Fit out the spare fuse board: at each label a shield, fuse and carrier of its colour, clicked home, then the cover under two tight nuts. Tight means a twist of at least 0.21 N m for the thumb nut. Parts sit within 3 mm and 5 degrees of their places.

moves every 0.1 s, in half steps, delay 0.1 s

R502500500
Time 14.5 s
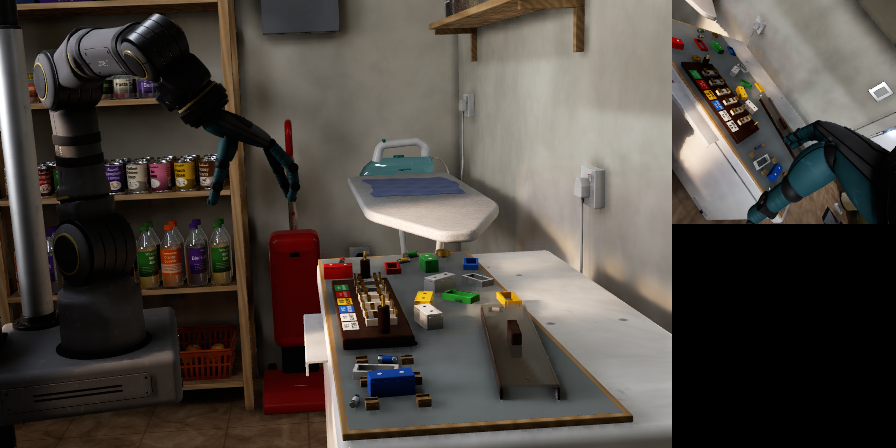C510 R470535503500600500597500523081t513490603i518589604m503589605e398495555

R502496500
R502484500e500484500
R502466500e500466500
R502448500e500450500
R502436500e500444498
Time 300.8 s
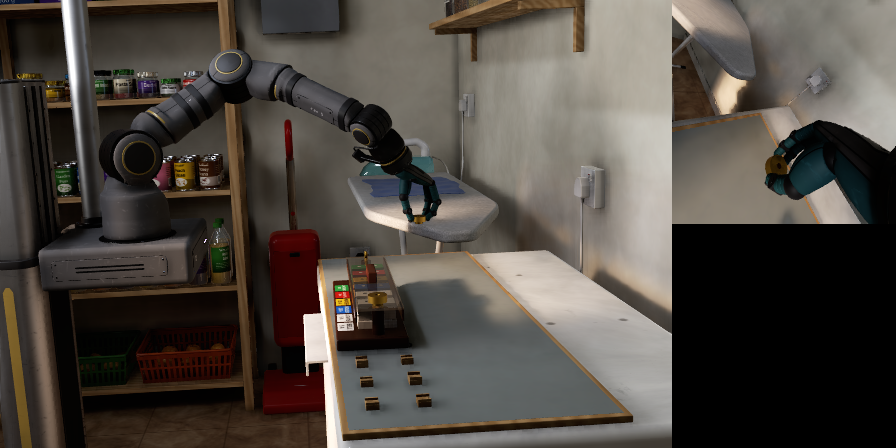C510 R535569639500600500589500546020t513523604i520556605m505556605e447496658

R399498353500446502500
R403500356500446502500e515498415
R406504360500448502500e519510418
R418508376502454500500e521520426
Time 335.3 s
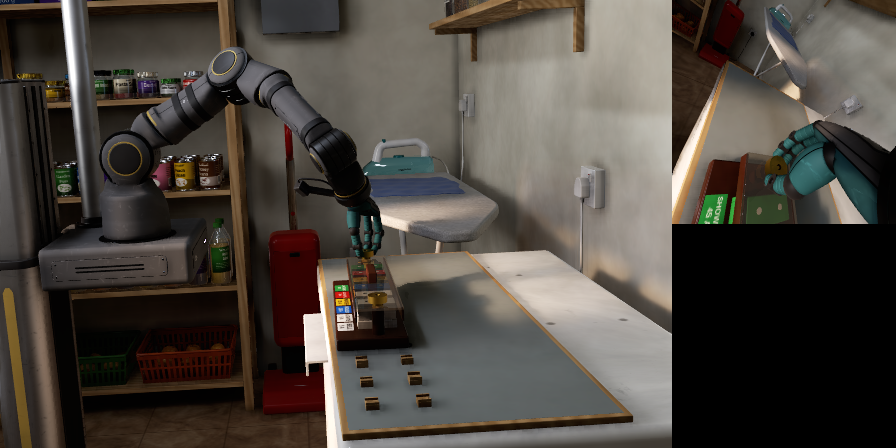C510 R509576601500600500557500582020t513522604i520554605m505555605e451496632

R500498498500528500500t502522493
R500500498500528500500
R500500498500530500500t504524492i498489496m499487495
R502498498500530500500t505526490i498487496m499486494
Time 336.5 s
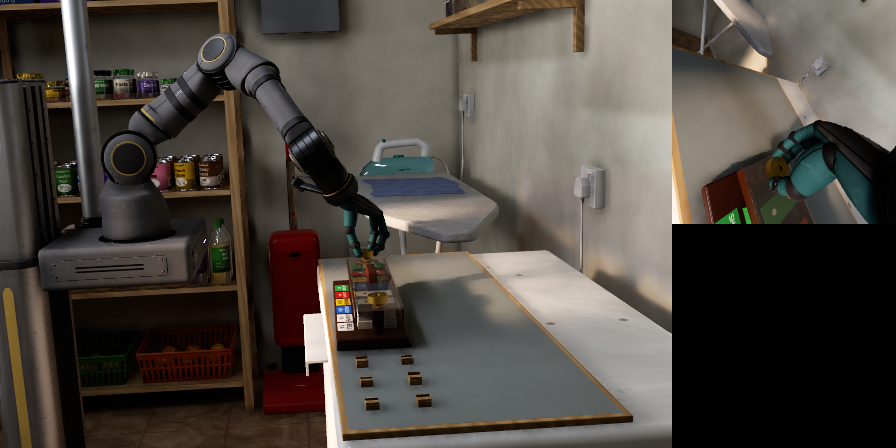C510 R508576601500600500587500549019t507523604i521553605m505555605e446489638

R503498496500512500500e498500512
R501498496500512500500
Rt513527489i497487495
hold
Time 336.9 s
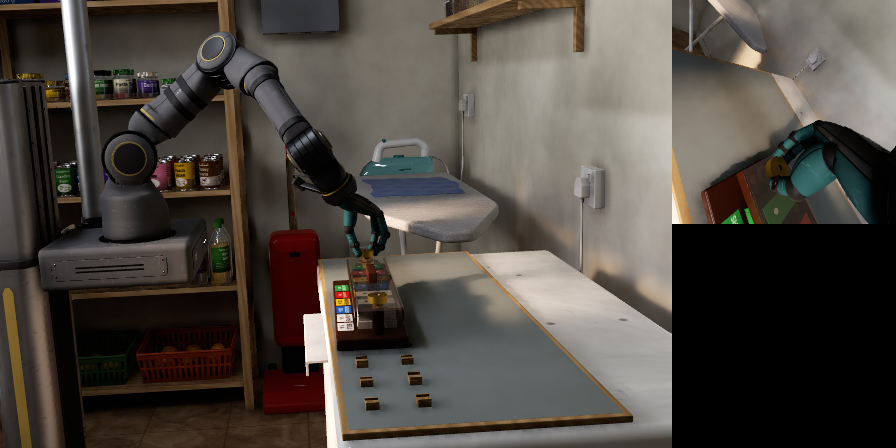C510 R508576601500600500590500544019t507523604i521553605m505555605e446489639

R503498496500504500500
Rt514527489
hold
hold
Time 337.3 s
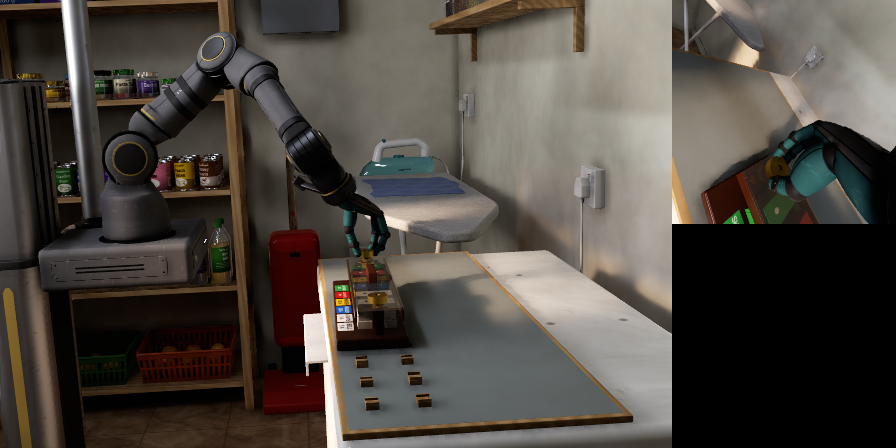C510 R509576601500600500591500542019t508522604i521553605m505555605e446489640

Rt507515496i498493498m500492497
Rt499500500i500499500m500499500
R500496498t499499500i500501500m500501500
Rt499499500i500502500m500502500
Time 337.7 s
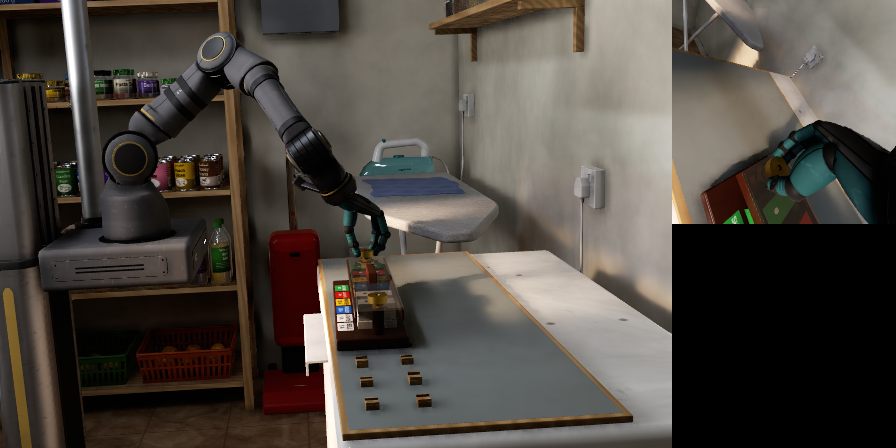C510 R509576601500600500591500542021t508521604i521554605m505556605e446489640

R500496498t500499500i500502500m500502500
Rt500498500i500502500m500503500
Rt502493500i500509500m500508500
Rt503493500i499510500
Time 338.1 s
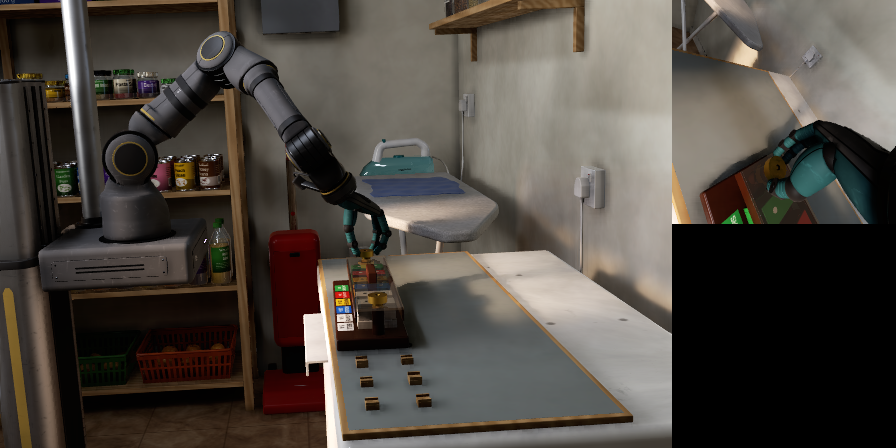C510 R509576601500600500591500541026t508519604i521557605m505559605e445489640

Rt504494500i499508500
Rt503498500i499503500
hold
R500500500500484500500
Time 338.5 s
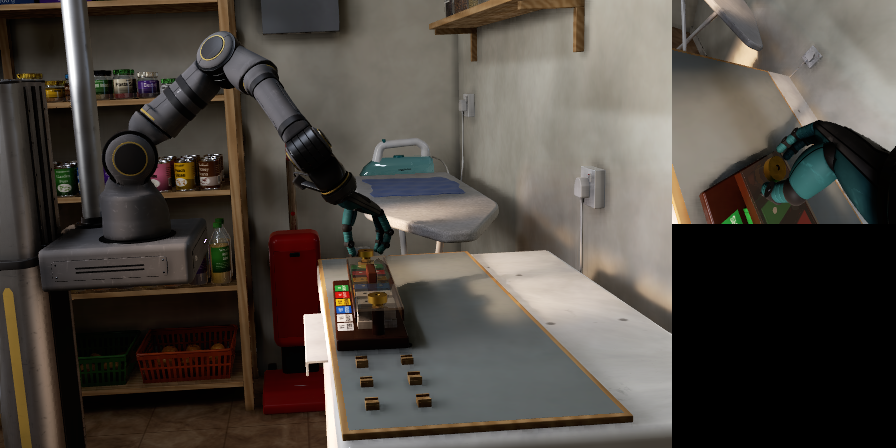C510 R509576601500600500591500541040t512513604i520566605m505565605e445489640

R498500500500466500500
R498500500500444500500
R498500500500430500500
R498502500500428500500
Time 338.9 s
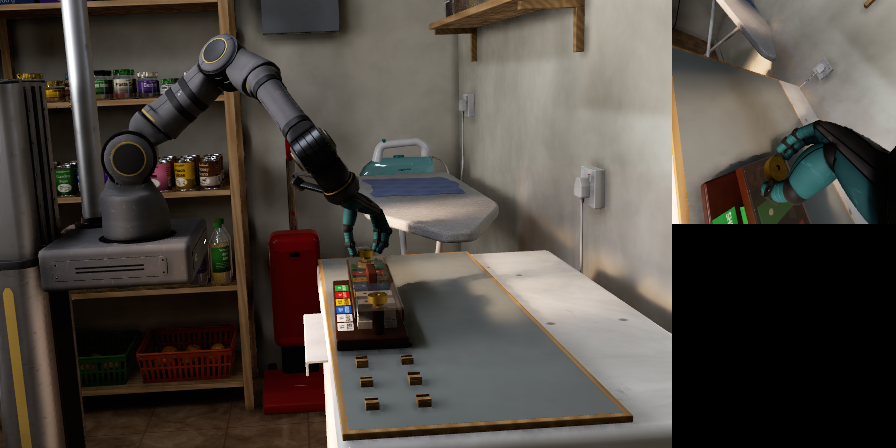C510 R508576601500600500582500558040t512513604i520566605m505565605e447490638

R498504500500434500500
R498504500500452500500
R498502500
hold
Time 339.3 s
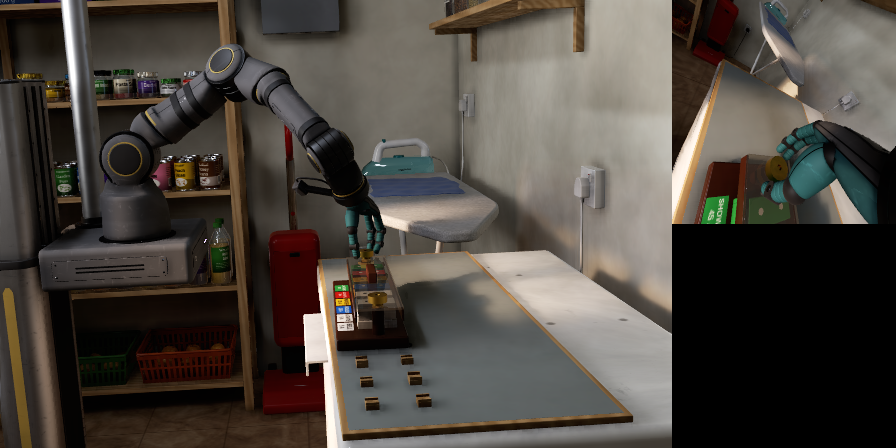C510 R508576601500600500559500581040t512513604i520566605m505565605e450495632

hold
hold
R502500498t500505500i500495500m500495500
R504500499
Rt500505500i500495500m500495500
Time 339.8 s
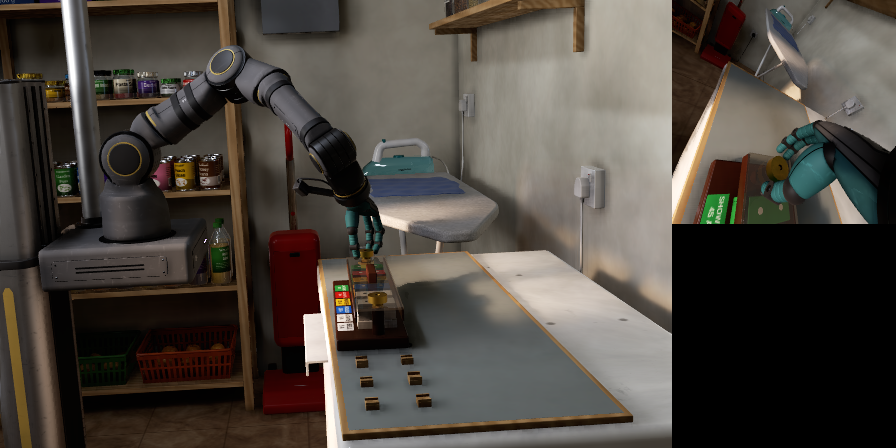C510 R508576601500600500555500583038t512514604i520565605m505565605e451496631

Rt500504500i500495500m500495500
Rt500503500i500495500m500495500
Rt500503500i500495500m500495500
Rt500503500i500495500m500494500
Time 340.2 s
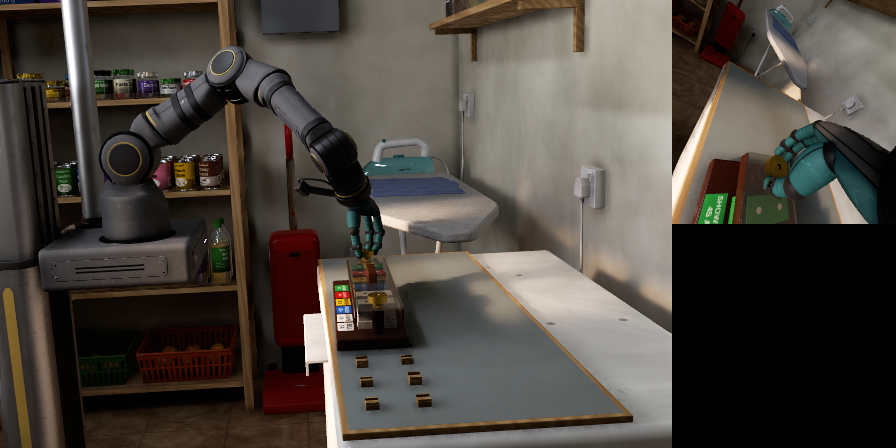C510 R509576601500600500555500583026t512519604i520558605m505558605e451496631

Rt500499500i500494500m500499500
Rt501509498i499495499m500495498
Rt502521494i498491497m499491496
Rt503530489i498487495m499486494
Ri498487495m499487494
Rt504528489i498484494m500485493
R500498500
R500498500500504500500e503502507
R500498500500512500500t504528489
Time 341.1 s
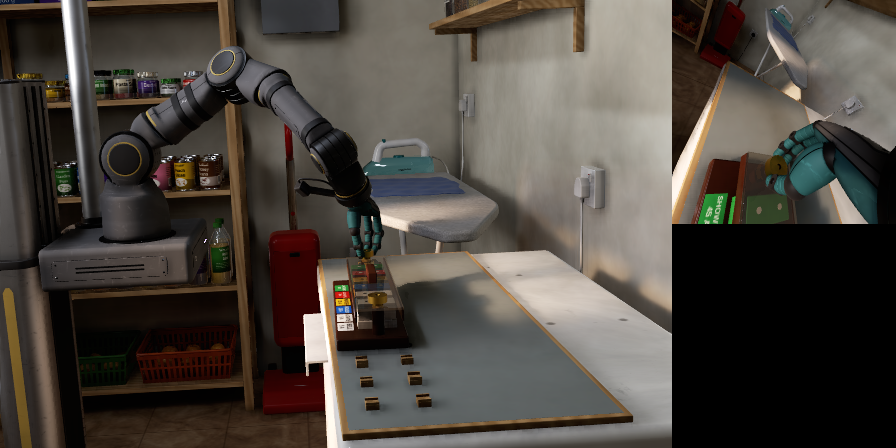C510 R509576601500600500555500583020t512522604i520554605m506554605e451496631

R498498500500522500500
R498498500500528500500
R498498500500530500500
R498498500500530500500
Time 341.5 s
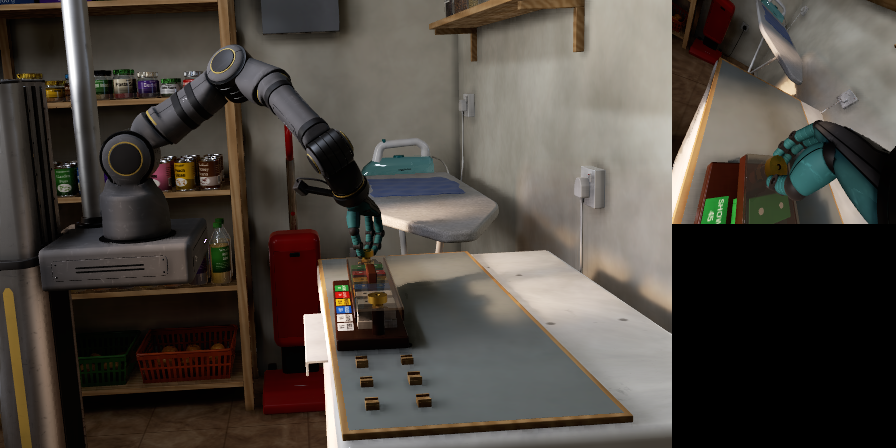C510 R509576601500600500563500578020t510522604i520554605m506555605e451495633

R500498500500530500500t508528489i498486495
R500498498500530500500
R500498498500530500500
R500498498500530500500
